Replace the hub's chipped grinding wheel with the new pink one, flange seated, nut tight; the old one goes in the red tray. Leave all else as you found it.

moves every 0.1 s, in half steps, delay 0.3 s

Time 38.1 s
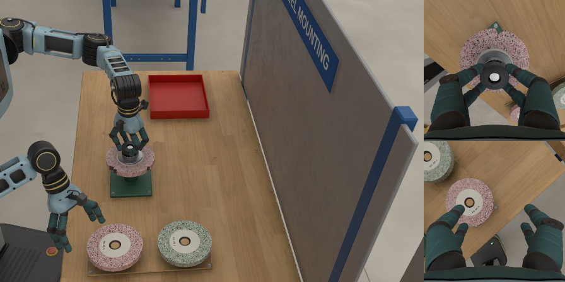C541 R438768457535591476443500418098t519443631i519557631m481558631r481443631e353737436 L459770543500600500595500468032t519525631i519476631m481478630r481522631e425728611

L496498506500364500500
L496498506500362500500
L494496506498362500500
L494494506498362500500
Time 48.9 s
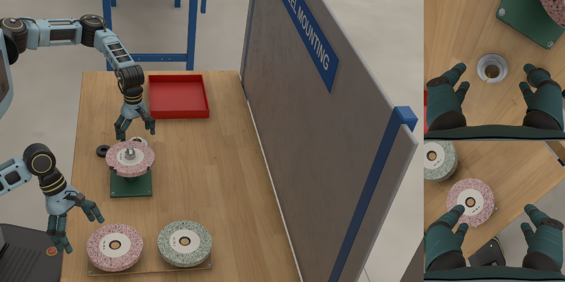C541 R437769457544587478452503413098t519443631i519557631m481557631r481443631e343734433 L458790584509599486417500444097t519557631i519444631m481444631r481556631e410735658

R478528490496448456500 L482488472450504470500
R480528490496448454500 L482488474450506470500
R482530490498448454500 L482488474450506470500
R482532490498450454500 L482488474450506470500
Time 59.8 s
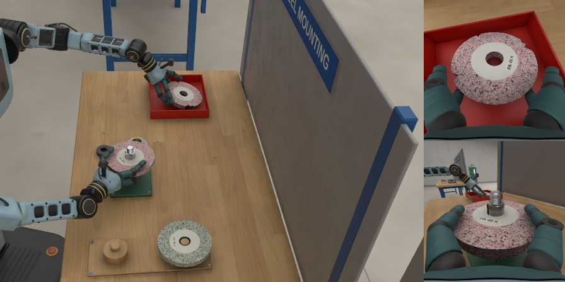C541 R455782536546500589589500454098t519443631i519557631m481557631r481443631e375744449 L485798657563577492488500401112t519586620i519417622m481442631r481558631e375755674

R462500432500498500500 L476442502502500518500e512472510
R474500450 L484424502502500518500e524464508
R486500474 L492426502502500516500e526470504
R494498488 L494446502
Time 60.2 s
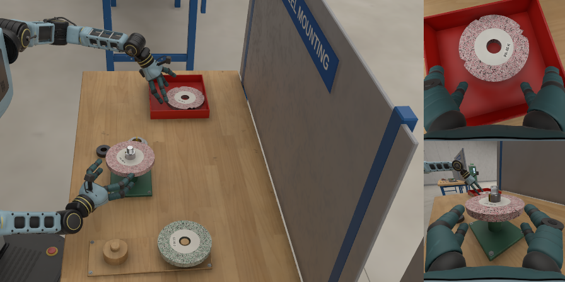C541 R448782522546500589589500454098t519443631i519557631m481557631r481443631e366740442 L479794657554584494488500401112t519586620i519415620m481443631r481558631e375750677

L496472500500500506500
hold
hold
hold
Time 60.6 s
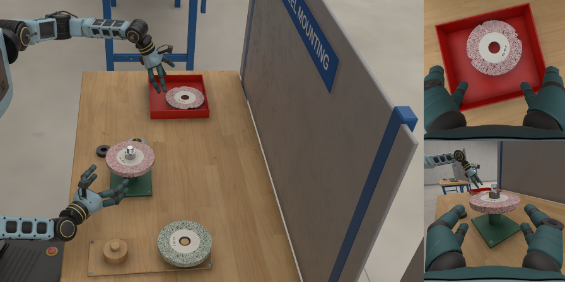C541 R446782518545500589589500455098t519443631i519557631m481557631r481443631e365739441 L479784658547588495488500401112t519586620i519414620m481443631r481557631e378746677

hold
hold
hold
R498500498 L500500500
R498500496 L500502500
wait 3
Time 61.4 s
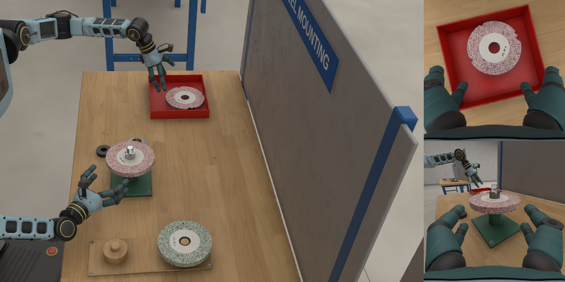C541 R446782518545500589589500455098t519443631i519557631m481557631r481443631e365739441 L479783658547588494488500401112t519586620i519414620m481443631r481557631e379746677

R496494494498508506500 L490498482500498504500t500487507i500519510m500506500r500494500
R496492486494516514500 L484498460500494510500t500468510i500531511m500513500r500487500
R498486474490526524500 L474498426500490518500t500471509m500513500r500487500
R498484464486536532500 L464498398502488524500t500480504i500520504m500513501r500487501
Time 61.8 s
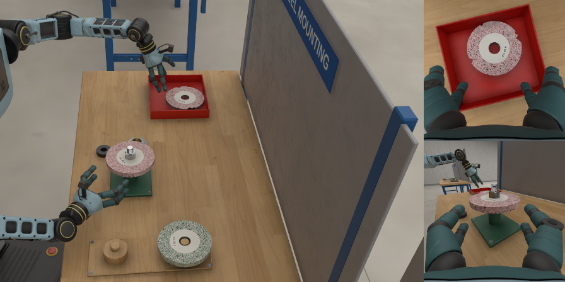C541 R446782518546501589589500454098t519443631i519557631m481557631r481443631e364739440 L479784657546588494488500401112t519583622i519417622m481444631r481556631e379746677

R498480460482542538500 L460498380504492528500t500486501i500515501m500513500r500487500
R498480458482544540500 L460498374504500528500t500487500i500513500m500506500
R498480460482544540500 L462498372506514528500t500488500i500512500m500505500r500495500e568540434
R500480460482546542500 L462500372506526526500t500488500i500512500m500504500r500497500e568532432
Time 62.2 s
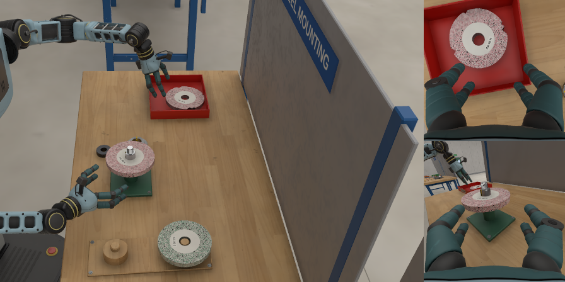C541 R447780512562518577576511436098t519443631i519557631m481557631r481443631e355733436 L473784641534594498495500400089t519552631i519447631m481459631r481541631e386749673

R500480460482546542500 L464500370508544526500t500499500i500502500m500502500e566510438
R500480460482546542500 L466502372508560524500t500494500i500511500m500513499r500487499e566488446
R500480460480544542500 L468500372508576522500i500505500m500502500r500499500e566472448
R500482460480544542500 L470502374508588518500i500505500e566464446
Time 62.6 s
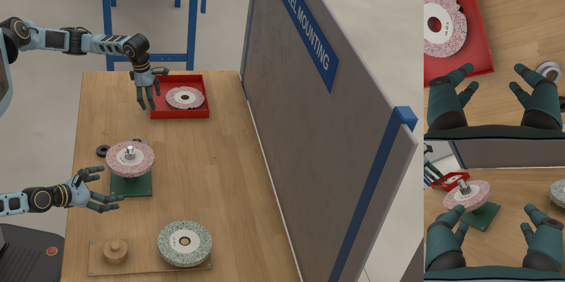C541 R447777504572543554551520416098t519443631i519557631m481557631r481443631e349726433 L466784618518598499481503402063t519539631i519459631m481464631r481535631e398754662

R502482460480544542500 L474504382506588518500i500502500e560470440
R502480462480546540500 L476510398504580516500e552472442
R504480462480546540500 L482518430502556512500e532484458
R504480462480546540500 L490524462500530506500m500499500
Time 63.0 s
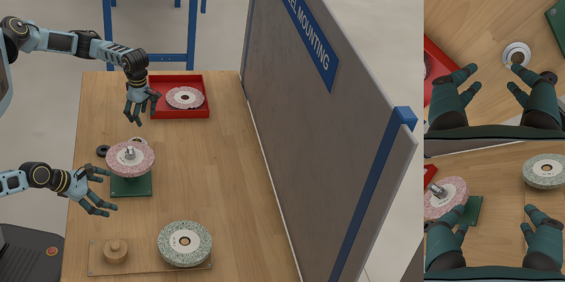C541 R448775496570566528521519404098t519443631i519557631m481557631r481443631e351721434 L461785595505600500435503424054t519535631i519465631m481467631r481533631e409749652

R504480464482544540500 L494518488498512502500
R504482468484538536500
R504486476488530528500 L498502502
R502492484490520518500
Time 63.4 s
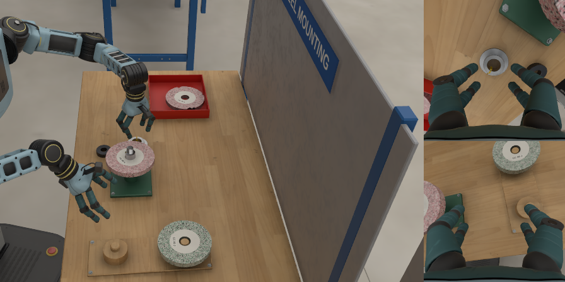C541 R448772488555584502489509401098t519443631i519557631m481557631r481443631e361715437 L459789586500600501418500443053t519535631i519465631m481466631r481534631e414747646

R502496492494512510500
hold
hold
R498498502
